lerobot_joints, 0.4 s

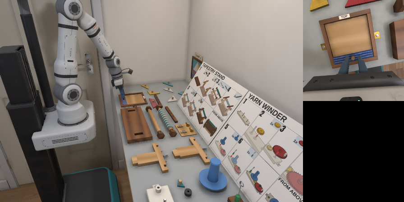R joints -31 7 143 -20 22 58, 361 148 44, 19 -4 -98, -16 -99 1, 24. Torso joints 425. Base. Camera 217 -1078 638, 23 86 -46, 96 -27 -1
{"j1.pos": -31.1, "j2.pos": 7.1, "j3.pos": 143.5, "j4.pos": -20.1, "j5.pos": 22.2, "j6.pos": 58.3, "grip.pos": 22, "t1.pos": 425.3, "forward.pos": 0.0, "left.pos": 0.0, "turn_left.pos": 0.0}

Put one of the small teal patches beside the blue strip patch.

{"j1.pos": -15.9, "j2.pos": -2.0, "j3.pos": 143.1, "j4.pos": -8.5, "j5.pos": 30.2, "j6.pos": 31.9, "grip.pos": 22, "t1.pos": 425.2, "forward.pos": 0.2, "left.pos": 0.0, "turn_left.pos": 0.0}
